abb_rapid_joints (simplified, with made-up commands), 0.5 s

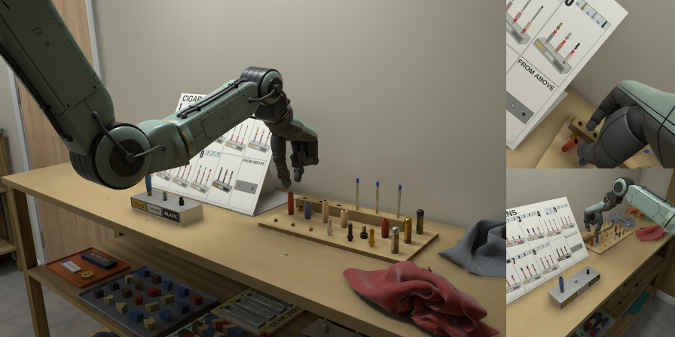R joints -19 20 89 5 -70 -8, 674 241 102, 4 2 -100, 89 44 4, 12, tips 20 34 148, 20 79 150, 8 52 89, -13 48 80. Torso joints 766. Camera 134 -702 414, 41 88 -26, 90 -43 -4
MoveAbsJ [-18.8,20.2,88.6,5.0,-69.7,-7.7], v10, fine, tool0;
g_MoveTo 11.9;
Set_thumb [19.7,34.5,148.3];
Set_index [20.3,78.8,150.2];
Set_middle [8.2,52.3,89.5];
Set_ring [-13.4,48.5,79.8];
Set_torso [766.4];

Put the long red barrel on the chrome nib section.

MoveAbsJ [-19.0,19.6,87.5,5.1,-67.9,-8.1], v30, fine, tool0;
g_MoveTo 12.1;
Set_thumb [19.9,34.6,148.3];
Set_index [20.0,79.0,150.2];
Set_middle [8.2,52.2,89.5];
Set_ring [-13.5,48.5,79.5];
